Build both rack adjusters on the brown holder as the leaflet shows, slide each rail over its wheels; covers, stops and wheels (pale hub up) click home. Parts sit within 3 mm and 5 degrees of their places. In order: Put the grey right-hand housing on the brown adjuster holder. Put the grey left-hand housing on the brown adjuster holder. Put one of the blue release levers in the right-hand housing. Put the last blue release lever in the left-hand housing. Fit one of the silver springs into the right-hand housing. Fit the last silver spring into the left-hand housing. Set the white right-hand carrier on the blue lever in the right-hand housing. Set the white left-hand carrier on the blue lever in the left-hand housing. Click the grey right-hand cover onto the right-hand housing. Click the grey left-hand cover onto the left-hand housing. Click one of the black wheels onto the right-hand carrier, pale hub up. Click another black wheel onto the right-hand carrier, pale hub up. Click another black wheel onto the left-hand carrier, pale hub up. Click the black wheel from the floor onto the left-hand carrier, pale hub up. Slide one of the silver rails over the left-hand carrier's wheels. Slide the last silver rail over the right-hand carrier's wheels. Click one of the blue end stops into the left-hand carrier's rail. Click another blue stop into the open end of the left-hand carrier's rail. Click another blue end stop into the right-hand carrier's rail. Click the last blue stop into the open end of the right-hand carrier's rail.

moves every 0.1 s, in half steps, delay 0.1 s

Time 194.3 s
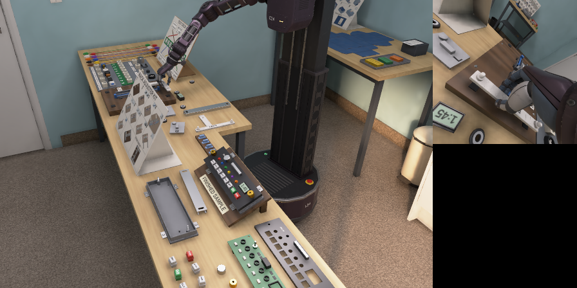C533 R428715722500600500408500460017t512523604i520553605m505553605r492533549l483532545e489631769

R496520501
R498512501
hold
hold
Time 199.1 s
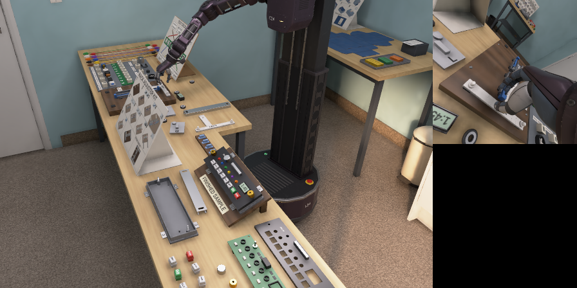C533 R427710722497600504409499459030t512518604i520561606m506561605r492534555l482533550e489629771

R537474463500478500500i500502500
R563490437500464500500
R581500417499454498500
R587500411499448498500
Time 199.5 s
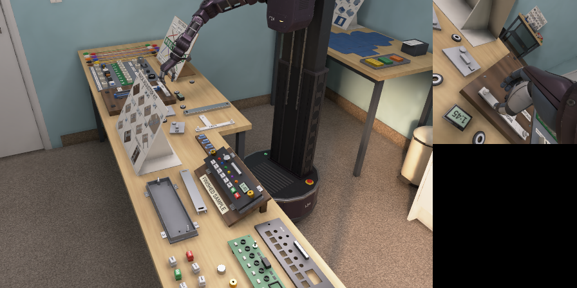C533 R438707710496600504420499440034t512516604i520563606m506563605r492534555l482533550e489628772

R589500409498448499500e490500478
R591500408498448499500
R589500409499448496500
R588500407499446496500
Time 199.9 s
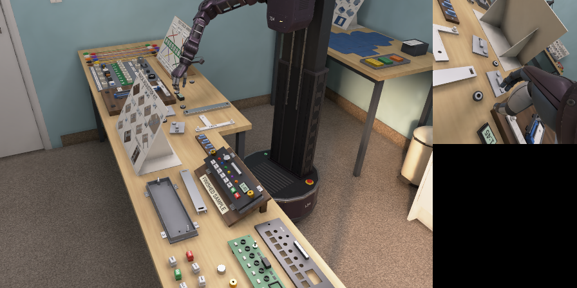C533 R456707691496600501448499414034t512516604i520563606m506563606r492534555l482533550e486629766

R588498407499448498500
R591498408499448498500
R589498411499448498500
R589500409499448498500e483490411
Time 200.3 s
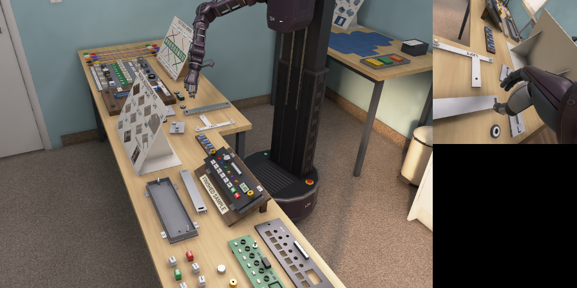C533 R472707674497600500479500402034t512516604i520563606m506563606r492534555l482533550e484630757

R589500409501448498500e487484400
R587498409501448498500
R583498412501450498500
R577502420499454498500
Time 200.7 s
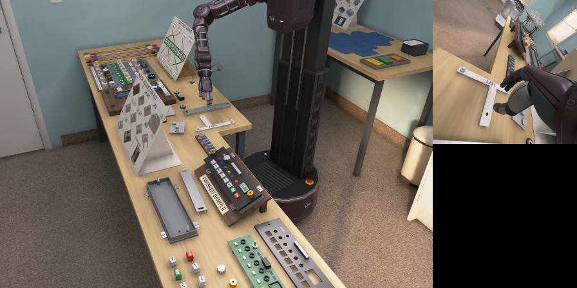C533 R490707655499600500517500401034t512516604i520563606m506563606r492534555l482533550e482628736

R562516439499464498500
R543530459499476498500
R523538479500488500500
R509536493
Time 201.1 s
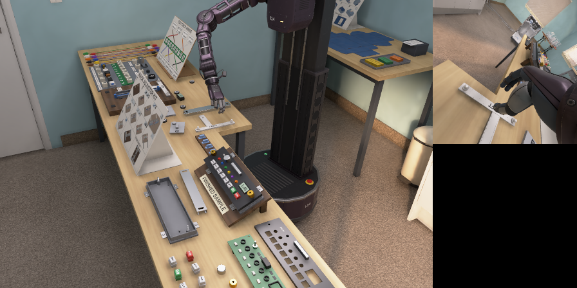C533 R501711643500600500539500408034t512516604i520563606m506563606r492534555l482533550e486631720

R502522499
hold
hold
hold
hold
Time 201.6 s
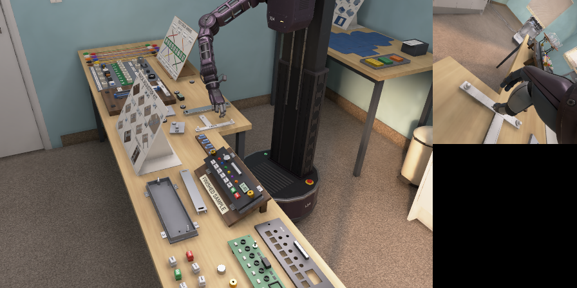C533 R501715643500600500540500408034t512516604i520563606m506563606r492534555l482533550e489635719

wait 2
R502514501
R502532501
R502548501
R502554499
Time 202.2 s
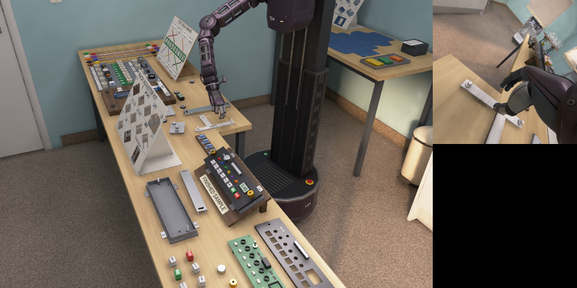C533 R501720643500600500540500408034t512516604i520563606m506563606r492534555l482533550e492640718

R502548499
R502538499500500500500
R500524500
R502514499
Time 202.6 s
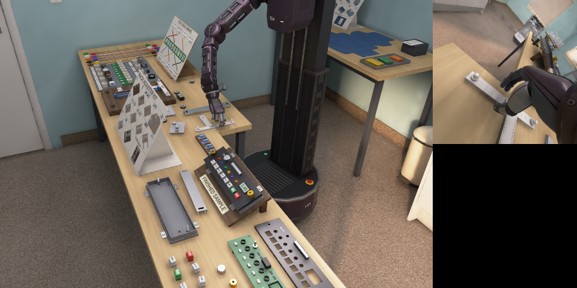C533 R501729643500600500540500408034t512516604i520563606m506563606r492534555l482533550e498646716

R502506499
hold
hold
Rt501505500i500494500m500494500
hold
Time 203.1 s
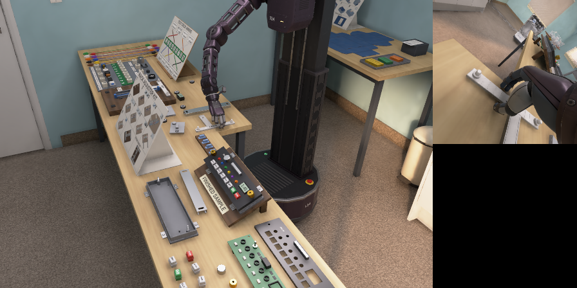C533 R501730644500600500540500408034t512516604i520562606m506562606r492534555l482533550e498647716

Rt500505500i500494500m500494500
Rt500504500i500494500m500494500
Rt500504500i500494500m500494500
Rt500504500i500494499m500494499
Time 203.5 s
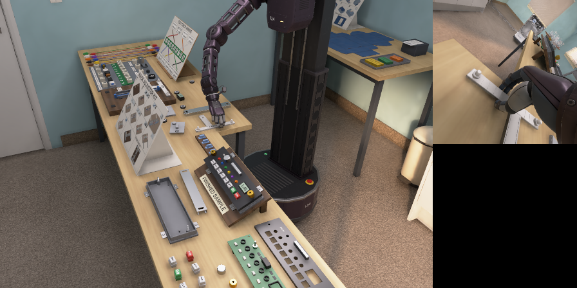C533 R501730644500600500540500408020t513522604i520554606m506554606r492534555l482533550e498647716

Ri500497499m499498499
Rt501512497i499495498m499496497r500500498l500500499
Rt502519494i499492497m499493496l500500498
Rt502520493i499491497m500491496r500500497l501500498
Rt502520494i498490497m500490497l501501498
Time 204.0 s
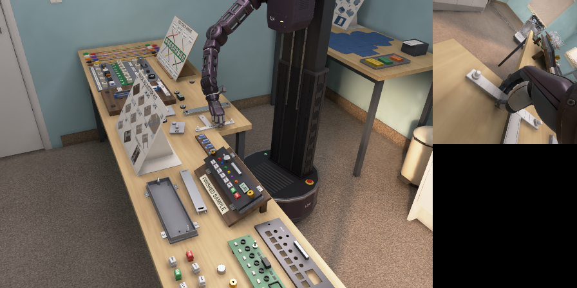C533 R501730644500600500540500408017t513523604i520553605m506553605r492534553l482533548e498647716

Rt502519494i498489497r500500498l501501498
Rm499490496r500500498l500500498
Rr500500498l500500498
hold
Rr500500498l500500498
hold
Rr500501498l501499501
hold
Rl501499501
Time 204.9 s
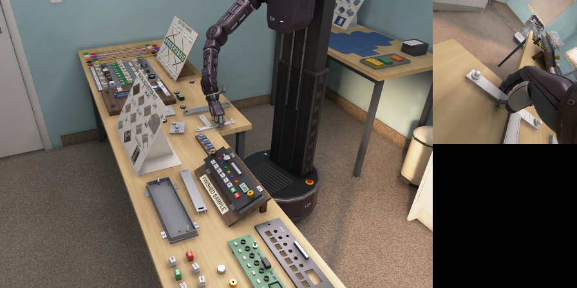C533 R501730644500600500540500408017t513523604i520552606m505552605r492535548l483532545e498647716

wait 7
R502476499
R500448500e460454511
R492422508501506502500
R481410522500516500500
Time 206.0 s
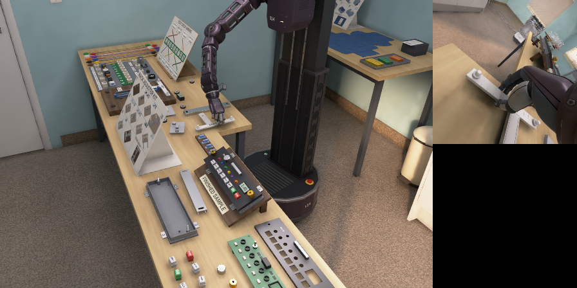C533 R501725643500600500540500408017t513523604i520552606m505552605r492535548l483532545e494643717

R460414542500532500500
R442432562501544498500
R435456572499552498500
R430476576500556500500
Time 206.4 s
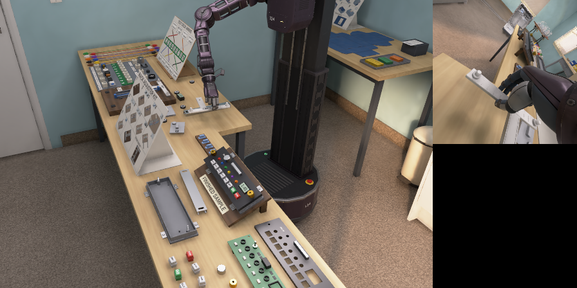C533 R491708654500600500516500401017t513523604i520552606m505552605r492535548l483532545e481627734

R427490574500558500500
R427496574500558500500
R427498574500556500500
R427496574500556500500
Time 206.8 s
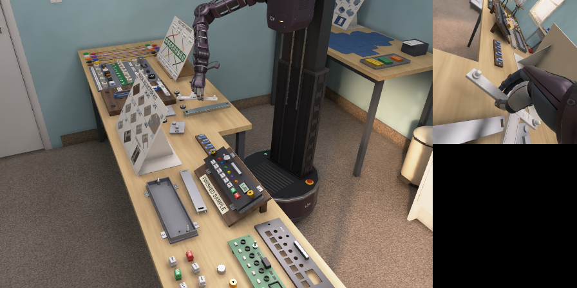C533 R476706670500600500474500403017t513523604i520552606m505552605r492535548l483532545e484630753

R427496574500556500500
R425496575501556502500
R427498574502556501500e509494541
R429498574502556501500e507492533
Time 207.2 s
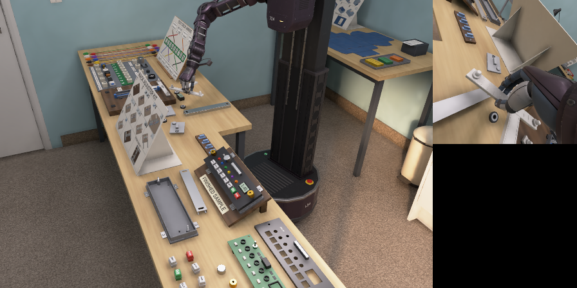C533 R462705683500600499442500418017t513523604i520552606m505552605r492535548l483532545e486631762

R427496574501554502500e508494529
R429496574500554500500e506494523
R430496569500554500500
R435496566501550502500
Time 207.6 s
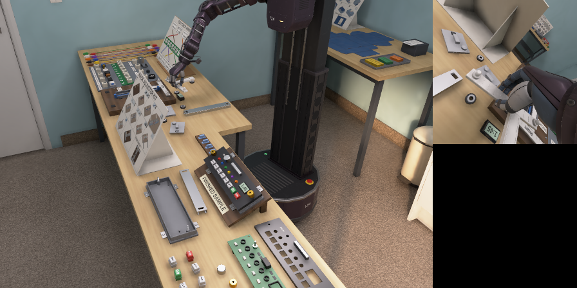C533 R444705701500600500412500452017t513523604i520552606m505552605r492535548l483532545e488629769

R443496557501542502500
R455496548500536500500
R468498534502528499500
R476498525502520501500
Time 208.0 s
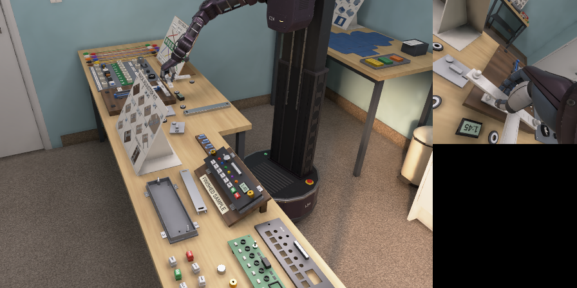C533 R433704713500600499402500480017t513523604i520552606m505552605r492535548l483532545e488629769

R489498511501510502500
hold
hold
R502498499
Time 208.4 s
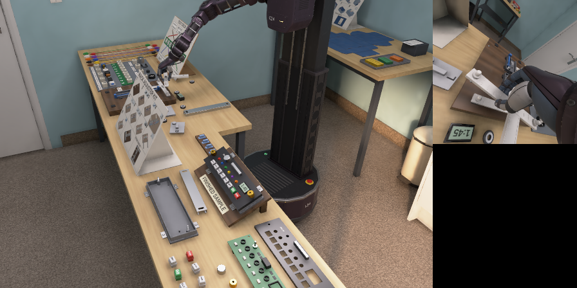C533 R430704715500600500401500486017t513523604i520552606m505552605r492535548l483532545e488629769

B500499501
B501492510
B502480526
B504467543
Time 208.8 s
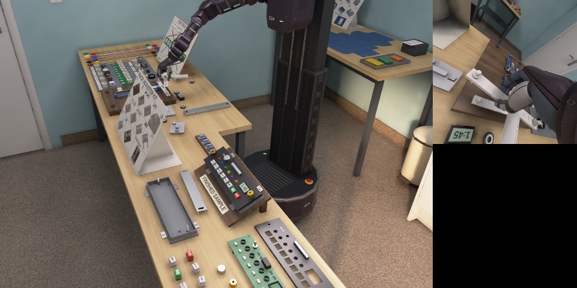C533 R429703712499600500402499483017t513523604i520552606m505552605r492535548l483532545e484629768

B506459554
B507455559
B506457556
B504465546
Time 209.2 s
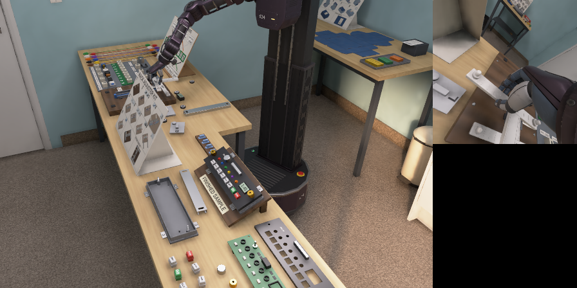C533 R417705698500600500406500467017t513523604i520552606m505552605r492535548l483532545e464629762

B503477531
hold
hold
hold
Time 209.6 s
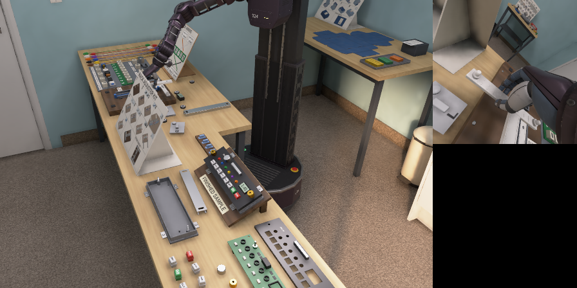C533 R415704692500600500408500462017t513523604i520552606m505552605r492535548l483532545e457629759

hold
hold
hold
hold
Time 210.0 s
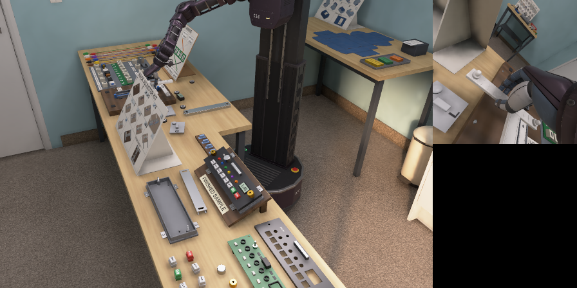C533 R415704692500600500408500462017t513523604i520552606m505552605r492535548l483532545e457629759

hold
B501499500
B505493500
B511483500
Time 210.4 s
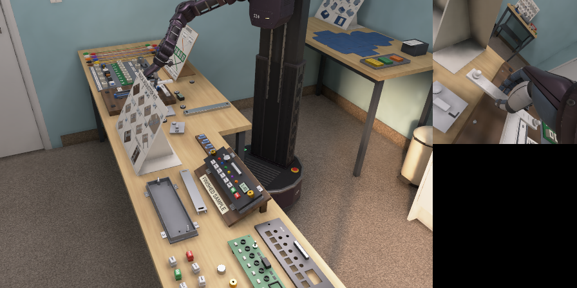C533 R414704692499600500408499462017t513523604i520552606m505552605r492535548l483532545e456629759

B519471500
B526461500
B531454500
B534450500
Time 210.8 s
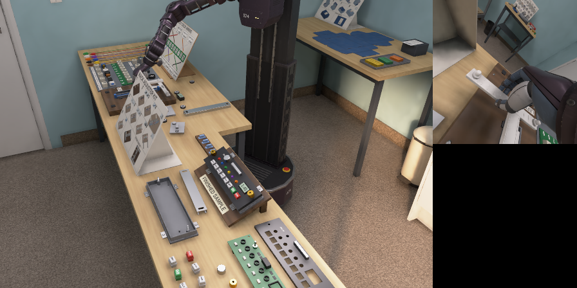C533 R399704693499600500408499462017t513523604i520552606m505552605r492535548l483532545e444629760

B535449500
B533451499
B530455499
B526461500
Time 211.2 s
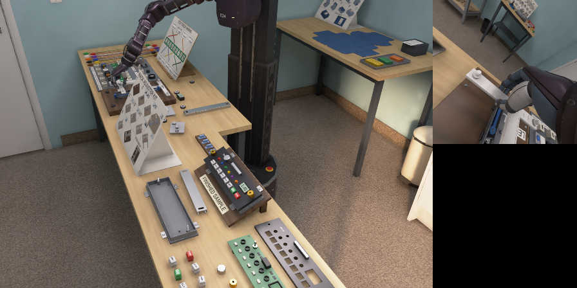C533 R369704695500600500407500462017t513523604i520552606m505552605r492535548l483532545e412629761

B520470500
B513482500
hold
hold
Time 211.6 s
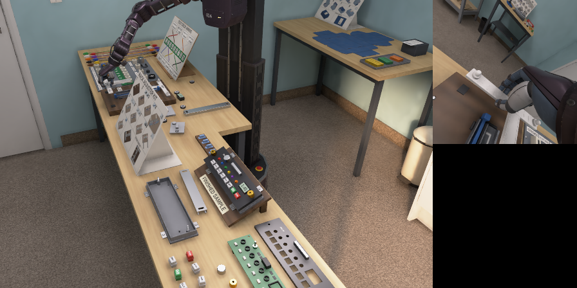C533 R358705695500600500408500462017t513523604i520552606m505552605r492535548l483532545e402629762

hold
hold
hold
hold
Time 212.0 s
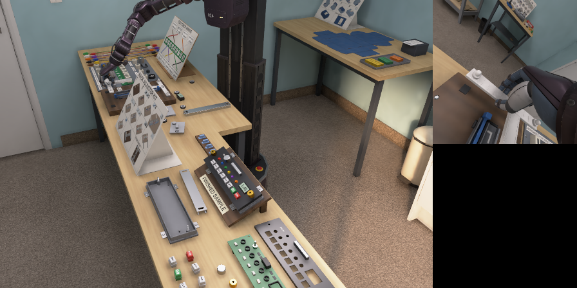C533 R360704695500600500408499462017t513523604i520552606m505552605r492535548l483532545e402629762

hold
hold
R502512499
R500526500
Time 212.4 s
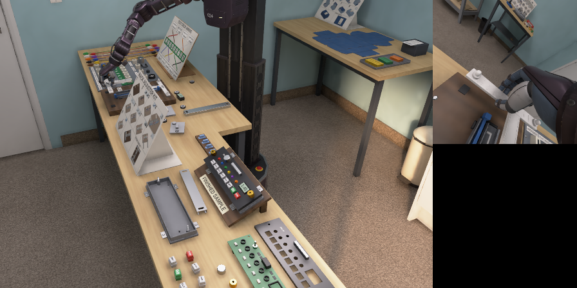C533 R359705695500600500408499462017t513523604i520552606m505552605r492535548l483532545e402630761

R500538500
R499540498
R499534498
R502524499
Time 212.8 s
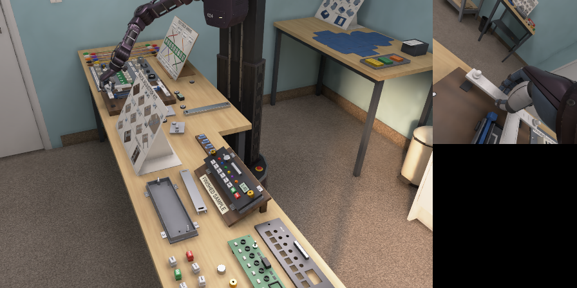C533 R359713695500600500408500462017t513523604i520552606m505552605r492535548l483532545e404634758

R502512499
hold
hold
hold
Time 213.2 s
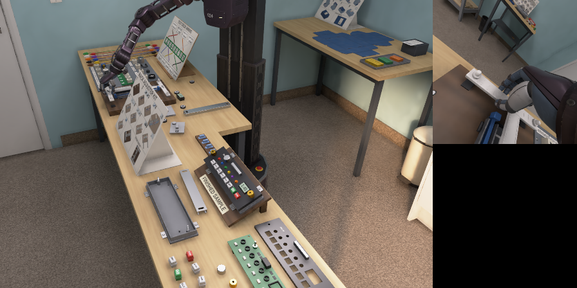C533 R359715695500600500408500462017t513523604i520552606m505552605r492535548l483532545e404636757

hold
hold
R502498501
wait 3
R502500499
R504504499502500501500
R504508499504498501500
R504510499504498501500
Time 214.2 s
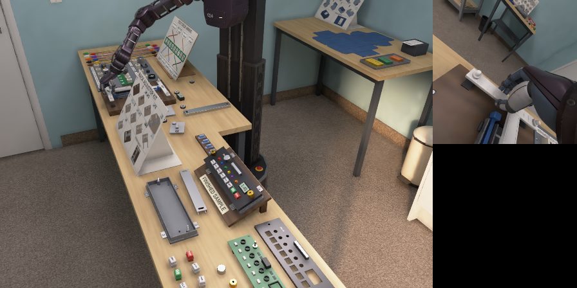C533 R359716695499600501408500462017t513523604i520552606m505552605r492535548l483532545e405636757

R504508499
R504510499502500501500
R504510499
R504510499502500501500
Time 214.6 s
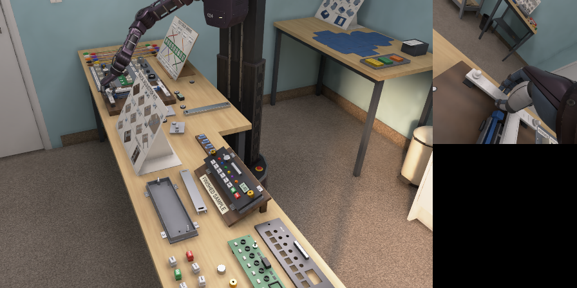C533 R359718695499600503408500461017t513523604i520552606m505552605r492535548l483532545e405638755

R502508499
R502508499
R502508499
R502510499
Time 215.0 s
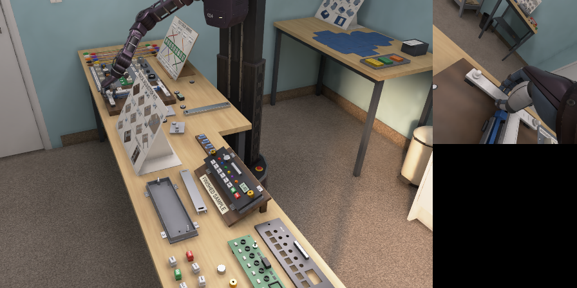C533 R359720695498600503408500461017t513523604i520552606m505552605r492535548l483532545e406639754

R502510499
R502508499
R502506499
hold
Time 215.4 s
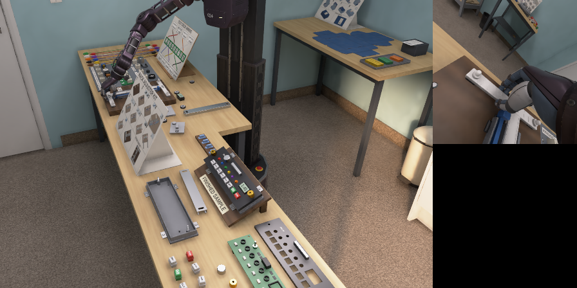C533 R359722695498600503408500461017t513523604i520552606m505552605r492535548l483532545e407640753

R502498499
hold
hold
hold
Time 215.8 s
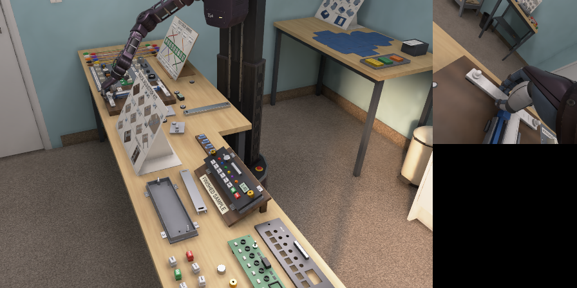C533 R359722695498600503408500461017t513523604i520552606m505552605r492535548l483532545e407640753

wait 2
Rt501511497i499494498m500495498
Rt500501500i500499500m500499500
Rt500498500i500502500m500502500
Rt500497500i500504500m500504500
Rt500495500i500509500m500508500r500500501l500500501
Ri500507500m500506500r500498502l500500503
Rt500499500r500499505l500500502
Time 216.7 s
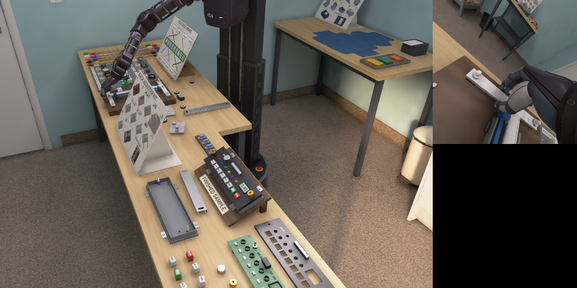C533 R359722695498600503408500461029t512518605i520559606m506559606r492534549l483532546e407640753

Rt500501500i500500499
R502496501l500500501
R502492501r500500502
R502482501l500500501
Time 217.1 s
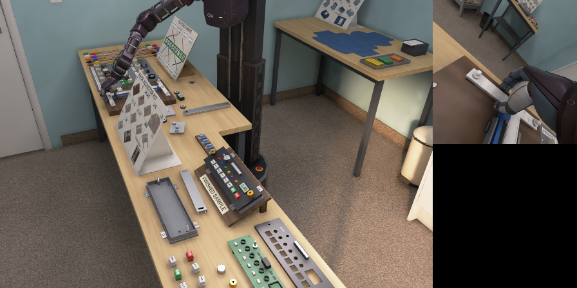C533 R359722695498600503408500461030t512518605i520560605m506560606r492533553l482532548e406640753

R502470499l500500501
R502464499r500500501l500500501
R502462499
R502464501l500501501
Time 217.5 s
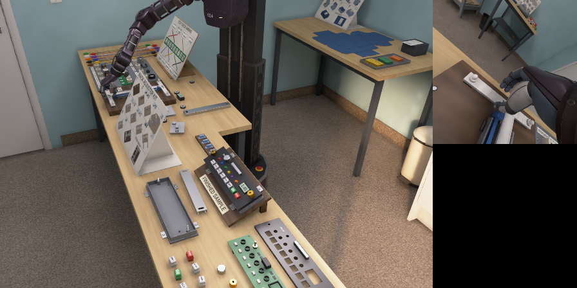C533 R359716695498600503408500461030t512518605i520560605m506560606r492533555l482532549e405636756

R502472499
R502480499
hold
hold
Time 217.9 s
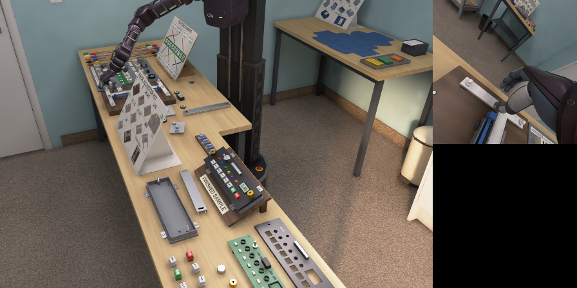C533 R359711695498600503408500461030t512518605i520560605m506560606r492533555l482533550e404634758

hold
hold
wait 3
R503482503500502500500t500503499m500498499
R505468511498508501500t501509498i499497500m500495499r500501499l500500499
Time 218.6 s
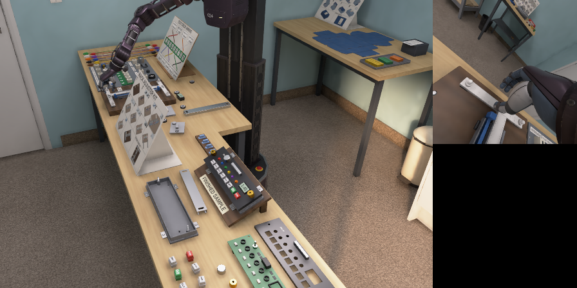C533 R359710695499600503408500462029t512519605i520560605m506560605r492533555l482533550e403633759

R512472530498524501500t500504499i500499500m500498499r500501500l501500500
R520486548498540499500t501509498i500496499m500496499r500501499l500500499
R523492560498552499500t500496501i500500501m500502500r500500501l500500501
R522492564498556501500i500501501m500502501
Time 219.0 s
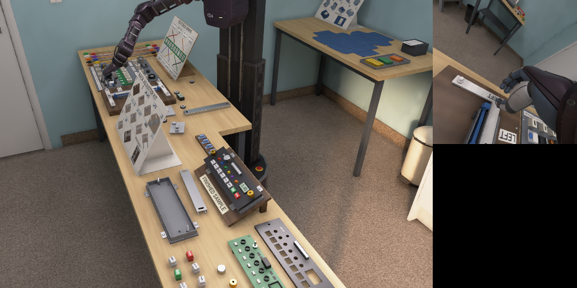C533 R362706702499600502402500481018t513526603i520557604m506556604r492534554l482533549e403632764

R522494562500554500500e500490523
R521494561500552500500
R521494552500546500500
R519496545500538500500
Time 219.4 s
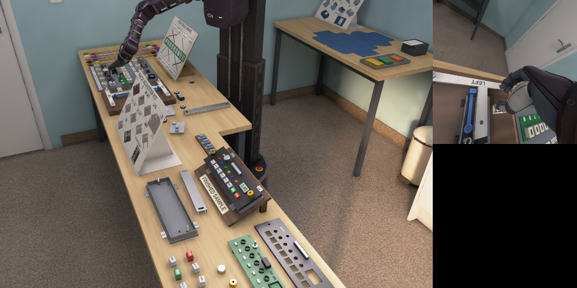C533 R366705715500600501402499520026t513520604i520559606m506559605r492534555l482533550e404630769

R513498532500528500500
R508498523500520500500
hold
R503498503500504500500
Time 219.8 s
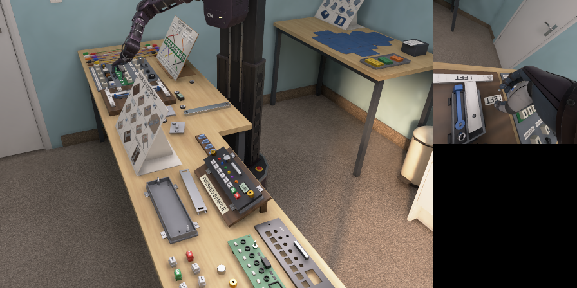C533 R368704722500600500407500538026t513520604i520559606m506559605r492534555l482533550e404630772

hold
hold
B499501501
B495506506
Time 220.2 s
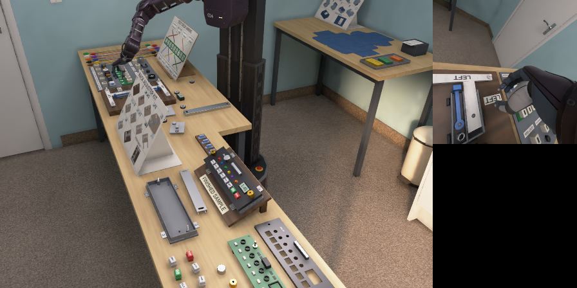C533 R368704722500600500408500538026t513520604i520559606m506559605r492534555l482533550e404630772

B487515515
B478526526
B470535535
B464542542
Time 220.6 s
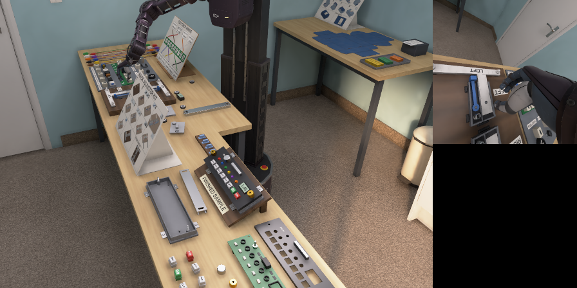C533 R379705714500600500406500533026t513520604i520559606m506559605r492534555l482533550e411630768

R504498501500500500500 B460545546
B459545547
B461543544
B467538538
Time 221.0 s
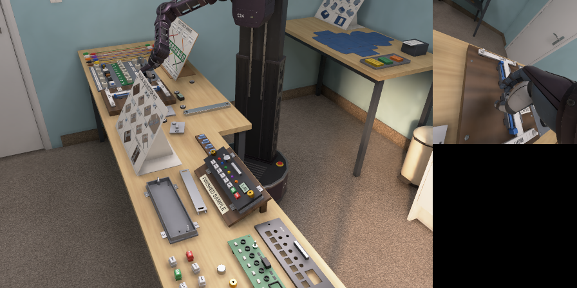C533 R414704697500600500402500518026t513520604i520559606m506559605r492534555l482533550e439630754

B474530531
B482521522
B492510510
hold
